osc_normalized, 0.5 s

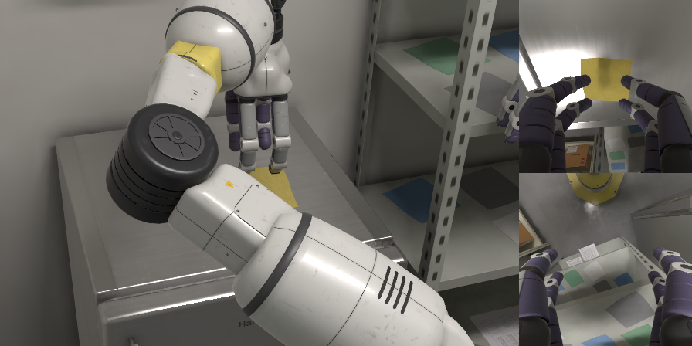R 571 0 1032, 0 0 -100, 17 99 0, 202, tips 29 -117 235, 29 116 235, -29 116 235, -29 -116 235. L 680 567 939, -1 0 -100, 100 7 -1, 64, tips 29 45 235, 29 -45 234, -29 -45 235, -29 44 235. Camera -634 766 1768, 82 -13 -55, -14 -99 3

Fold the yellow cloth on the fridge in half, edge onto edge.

[0.000, 0.000, 0.000, 0.000, 0.000, 0.000, -1.00, 0.000, 0.000, 0.000, 0.000, 0.000, 0.000, 0.000, 0.000, 0.000, 0.000, 0.000, 0.000, 0.004, 0.004, -0.106, 0.000, 0.001, 0.015, 0.36, 0.000, 0.000, 0.000, 0.000, 0.000, 0.000, 0.000, 0.000, 0.000, 0.000, 0.000, 0.000]
